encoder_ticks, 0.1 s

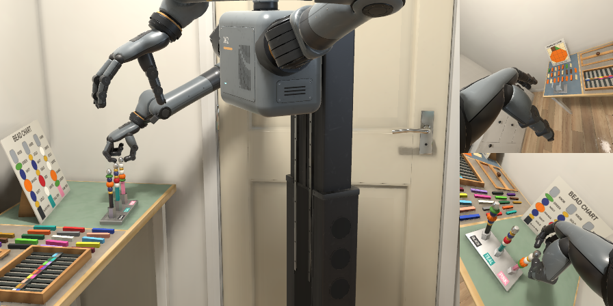R joints -55 59 15 122 42 -27 22, 333 -511 152, 7 0 -100, 99 -12 6, 11, tips 17 27 107, 26 65 109, 6 44 75, -13 40 66. L joints 74 118 -61 128 -87 56 -143, 463 273 471, 6 -1 -100, -100 0 -6, 96, tips 17 13 122, 29 -106 123, 6 -107 125, -18 -107 121. Torso joints 803. Base. Camera 722 1416 639, -36 -90 -23, -93 38 -2
1425,2716,2222,3431,2529,1738,2300,11,17,27,107,26,65,109,6,44,75,-13,40,66,2886,3388,1359,3500,1063,2680,419,96,17,13,122,29,-106,123,6,-107,125,-18,-107,121,803,0,0,2048

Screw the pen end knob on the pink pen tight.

1373,2853,2246,3401,2802,1836,2070,11,17,27,107,25,64,109,6,44,74,-13,40,66,2885,3389,1358,3501,1062,2678,419,96,17,13,122,29,-106,123,6,-107,125,-18,-107,121,804,0,0,2048
